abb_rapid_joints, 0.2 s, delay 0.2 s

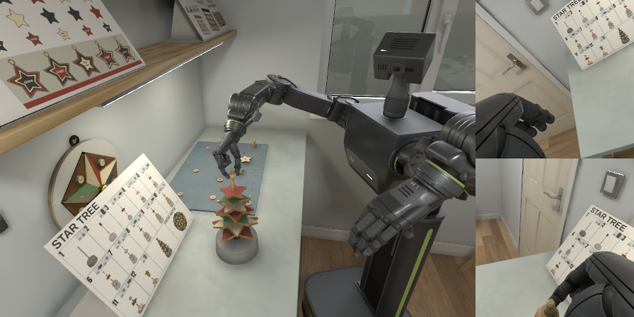R joints 111 18 -96 80 -78 49 -127, 572 90 284, -18 46 -87, 94 35 0, 7, tips 13 26 104, 13 54 105, 6 37 53, -9 36 47, -18 35 43. L joints 43 120 -16 112 115 -72 12, 363 438 345, 0 0 -100, -100 0 0, 81, tips 13 10 103, 18 -89 104, 3 -90 105, -11 -90 102, -24 -88 86. Torso joints 693. Base. Camera 635 746 704, -11 -86 -49, -99 15 -5
T_ROB_R: MoveAbsJ [111.1,18.4,-95.5,80.1,-77.6,48.9,-126.6], vmax, fine, tool0;
T_ROB_R: g_MoveTo 6.8;
T_ROB_R: Set_thumb [12.6,26.4,104.1];
T_ROB_R: Set_index [13.1,54.4,105.2];
T_ROB_R: Set_middle [5.7,37.3,52.8];
T_ROB_R: Set_ring [-8.6,36.0,47.1];
T_ROB_R: Set_little [-18.3,35.0,43.1];
T_ROB_L: MoveAbsJ [43.0,119.7,-16.2,111.8,115.3,-71.6,11.8], vmax, fine, tool0;
T_ROB_L: g_MoveTo 80.6;
T_ROB_L: Set_thumb [12.6,10.4,103.3];
T_ROB_L: Set_index [17.7,-89.1,104.2];
T_ROB_L: Set_middle [3.3,-89.6,105.2];
T_ROB_L: Set_ring [-10.6,-90.1,102.1];
T_ROB_L: Set_little [-23.7,-87.9,85.7];
Set_torso [693.4];
Set_base [0.0,0.0,0.0];

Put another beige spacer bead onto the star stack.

T_ROB_R: MoveAbsJ [108.2,19.4,-98.3,83.4,-81.6,44.4,-124.0], vmax, fine, tool0;
T_ROB_R: g_MoveTo 0.0;
T_ROB_R: Set_thumb [13.9,37.8,100.4];
T_ROB_R: Set_index [14.1,43.2,102.0];
T_ROB_R: Set_ring [-8.9,35.4,46.6];
T_ROB_R: Set_little [-18.0,35.0,43.2];
T_ROB_L: MoveAbsJ [43.1,119.7,-16.4,111.9,115.2,-71.6,11.8], vmax, fine, tool0;
Set_base [-0.1,0.0,0.0];
